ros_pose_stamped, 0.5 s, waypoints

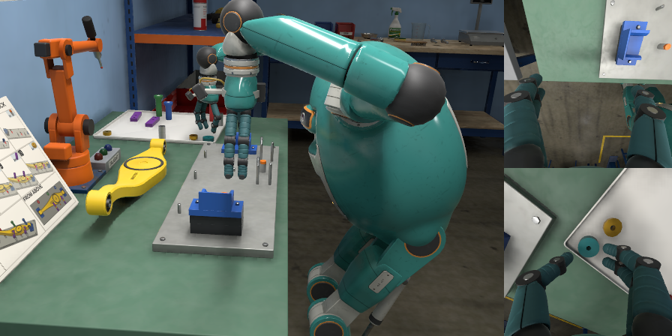R 493 -352 856, -1 0 -100, 70 -72 -1, 43, tips 0 -31 145, 12 30 146, -12 29 146. L 300 466 1035, -1 -1 -100, 0 -100 1, 126, tips 0 75 145, 12 -74 147, -12 -74 147. Base. Camera 214 1334 1330, 7 -94 -34, -100 -8 3
right_pose: {position: {x: 0.4934, y: -0.3523, z: 0.8561}, orientation: {x: -0.927, y: -0.376, z: 0.006, w: 0.002}}
right_gripper: {position: 0.0430}
right_thumb: {thumb_x: 0.0000, thumb_y: -0.0306, thumb_z: 0.1451}
right_index: {index_x: 0.0115, index_y: 0.0296, index_z: 0.1463}
right_middle: {middle_x: -0.0115, middle_y: 0.0293, middle_z: 0.1464}
left_pose: {position: {x: 0.2998, y: 0.4661, z: 1.0346}, orientation: {x: 1.000, y: 0.000, z: -0.003, w: 0.003}}
left_gripper: {position: 0.1261}
left_thumb: {thumb_x: 0.0000, thumb_y: 0.0751, thumb_z: 0.1454}
left_index: {index_x: 0.0115, index_y: -0.0741, index_z: 0.1465}
left_middle: {middle_x: -0.0115, middle_y: -0.0741, middle_z: 0.1465}
base: {forward: 0.0000, left: 0.0000, turn_left: 0.000}

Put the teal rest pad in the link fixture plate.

right_pose: {position: {x: 0.4934, y: -0.3523, z: 0.8501}, orientation: {x: -0.966, y: -0.259, z: 0.005, w: 0.000}}
right_gripper: {position: 0.0435}
right_thumb: {thumb_x: 0.0000, thumb_y: -0.0309, thumb_z: 0.1449}
right_index: {index_x: 0.0115, index_y: 0.0300, index_z: 0.1464}
right_middle: {middle_x: -0.0115, middle_y: 0.0293, middle_z: 0.1465}
left_pose: {position: {x: 0.2994, y: 0.4661, z: 1.0346}, orientation: {x: 1.000, y: 0.000, z: 0.000, w: 0.000}}
base: {forward: 0.0001, left: 0.0004, turn_left: -0.001}
